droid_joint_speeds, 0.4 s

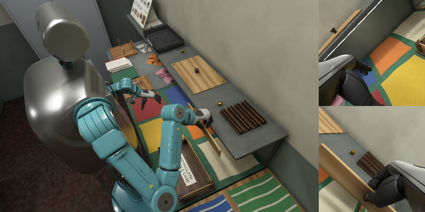R joints 9 41 -16 140 14 -94 45, 398 -267 385, 17 -2 -99, 97 -15 17, 0, tips 15 39 124, 22 54 125, 4 54 126. L joints -11 14 -28 127 -7 -75 22, 322 124 224, 0 0 -100, -99 17 0, 96, tips 15 12 123, 21 -106 124, 4 -106 125. Torso joints 527. Base. Camera 58 -636 1064, 26 63 -73, 86 -50 -12

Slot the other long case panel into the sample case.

[-0.58, 0.01, -0.19, -0.23, -0.48, 0.63, 0.19, 1.00, 0.000, 0.000, 0.000, 0.000, 0.000, 0.000, 0.000, 0.000, 0.000, 0.00, 0.00, 0.00, 0.01, 0.00, 0.00, 0.00, 0.00, 0.000, 0.000, 0.000, 0.000, 0.000, 0.000, 0.000, 0.000, 0.000, -0.001, 0.000, 0.000, 0.000]
